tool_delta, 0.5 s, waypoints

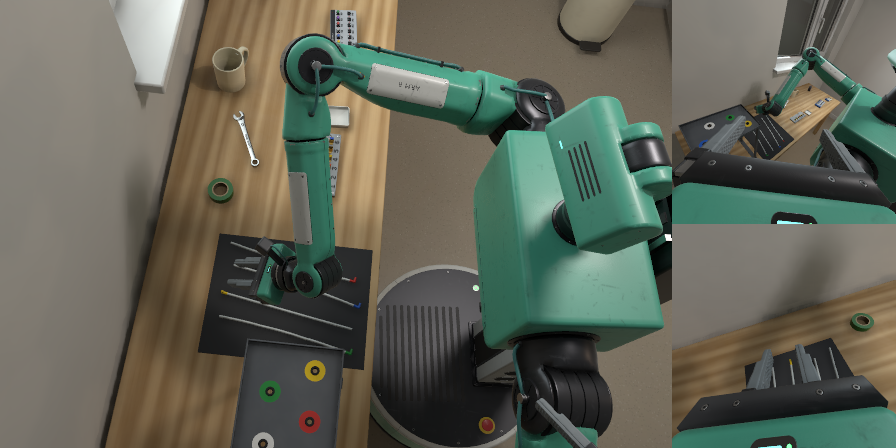R -129 1176 391, -76 61 20, 26 0 97, 34. L 259 768 48, -52 35 78, 82 -6 57, 110. Camera 1364, 6 92 39, 100 -6 0

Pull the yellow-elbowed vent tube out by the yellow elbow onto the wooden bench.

R502500499499500500500 L500500500
